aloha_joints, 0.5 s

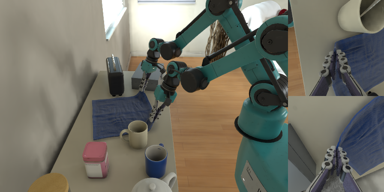R joints 54 42 136 17 82 -10, 446 -623 67, 31 6 -95, 66 71 26, 2. L joints -60 47 132 -18 80 -22, 421 -348 67, 35 1 -94, 93 9 35, 3. Torso joints 158. Camera 540 405 677, -8 -84 -54, -99 10 -1
[-1.054, 0.824, 2.299, -0.320, 1.397, -0.393, 0.03, 0.937, 0.739, 2.368, 0.289, 1.430, -0.183, 0.02, 0.158]

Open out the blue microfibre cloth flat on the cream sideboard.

[-1.106, 0.870, 2.380, -0.326, 1.448, -0.348, 0.26, 0.998, 0.800, 2.445, 0.299, 1.479, -0.232, 0.26, 0.158]
